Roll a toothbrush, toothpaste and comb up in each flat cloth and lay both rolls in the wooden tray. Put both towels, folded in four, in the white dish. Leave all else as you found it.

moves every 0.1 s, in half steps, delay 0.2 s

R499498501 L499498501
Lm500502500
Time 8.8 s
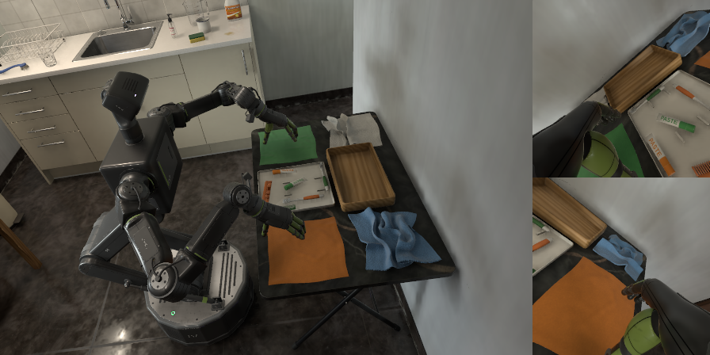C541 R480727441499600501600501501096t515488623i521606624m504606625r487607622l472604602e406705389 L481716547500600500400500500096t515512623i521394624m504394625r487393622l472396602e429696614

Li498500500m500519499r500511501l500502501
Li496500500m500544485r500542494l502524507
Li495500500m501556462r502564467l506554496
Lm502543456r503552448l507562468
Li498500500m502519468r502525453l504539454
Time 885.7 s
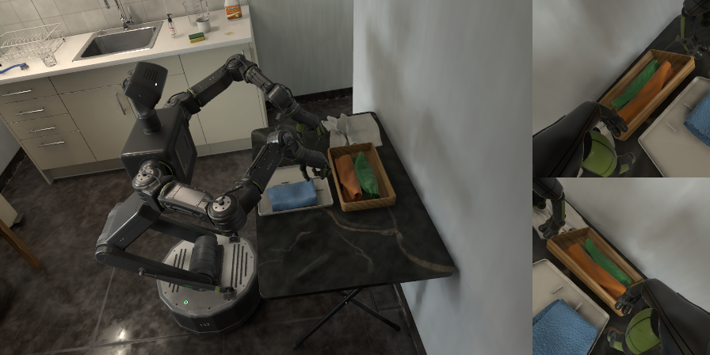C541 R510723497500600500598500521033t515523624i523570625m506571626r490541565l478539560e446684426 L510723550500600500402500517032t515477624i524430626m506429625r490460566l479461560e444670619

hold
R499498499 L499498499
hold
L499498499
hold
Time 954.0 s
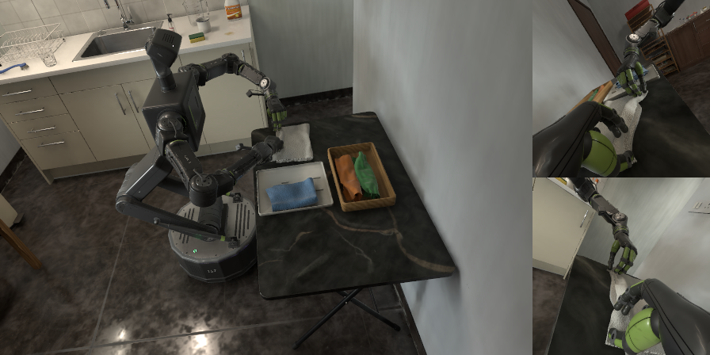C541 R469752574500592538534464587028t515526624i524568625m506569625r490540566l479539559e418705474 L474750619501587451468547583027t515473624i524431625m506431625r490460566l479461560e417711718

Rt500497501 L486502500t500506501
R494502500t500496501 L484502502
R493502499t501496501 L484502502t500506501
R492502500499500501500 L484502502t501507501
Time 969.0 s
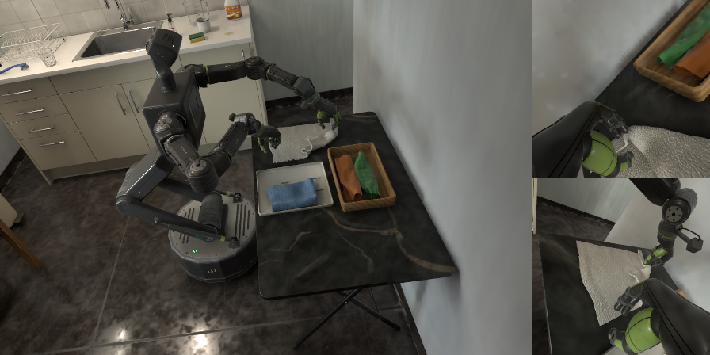C541 R469736562500600500571500571027t515526624i524568626m506568625r490540566l479539560e421689474 L534741599501600501402500517028t515475624i523432625m506432625r490460566l478461560e458690661

L483462509499504501500
L471480514499512501500
R497498503 L452496518500518500500
L434500526500520500500
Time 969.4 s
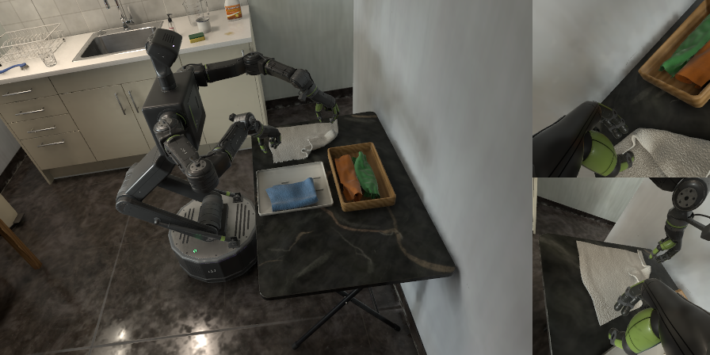C541 R469736562500600500571500571027t515526624i524568626m506568625r490540566l479539560e421689474 L531733600500600500402500520027t515475624i523432625m506432625r490460566l478461560e457687666

L420498529499522501500e477494577
L409498532500522503500
R499498501 L406498532501520501500
R500500503500498500500 L410498531500520500500
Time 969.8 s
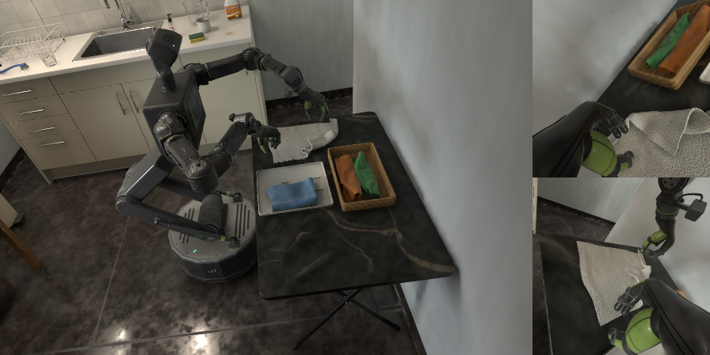C541 R469736562500600500571500571027t515526624i524568626m506568625r490540566l479539560e421689474 L516733605501600500406501535027t515475624i523432625m506432625r490460566l478461560e452687682

R503506506500496500500 L416500528499522501500
R504510507 L422504525500520503500
R507512510499498499500 L426510523500520503500
R509514511500496500500 L430518522500520503500e469508542
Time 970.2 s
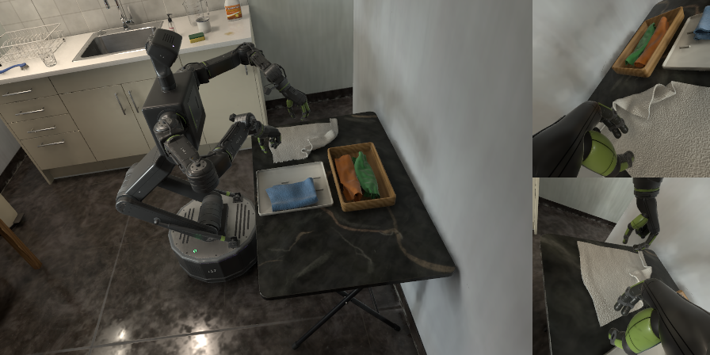C541 R469737563500600501570500572027t515526624i524568626m506568625r490540566l479539560e422690475 L497733612501600500413501549027t515475624i523432625m506432625r490460566l478461560e444688696

R510518512 L430524522500520503500e467506541
R512522514500498500500 L428530521499520501500
R513524515 L430534519500520500500
R515526517499498499500 L430536519500520500500
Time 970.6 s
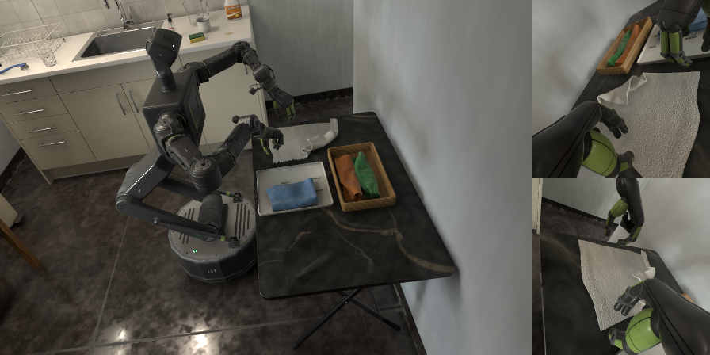C541 R472741565500600500568500573027t515526624i524568626m506568625r490540566l479539560e425691477 L482738617500600500421500561027t515475624i523432625m506432625r490460566l478461560e437690706

R510520512 L445528514500514503500
R504508507501498499500 L475512506
L494500500500502500500
L499498499
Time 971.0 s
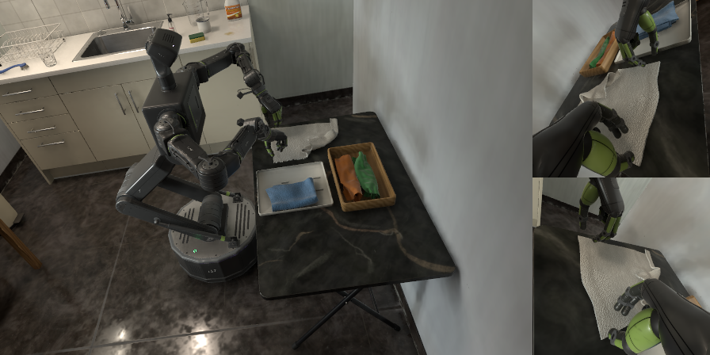C541 R474746568500600500567500574027t515526624i524568626m506568625r490540566l479539560e428693479 L469745620500600500429500570027t515475624i523432625m506432625r490460566l478461560e431694711

hold
R500502500 L503504503
R500514500 L511514505
R500520500 L516520504
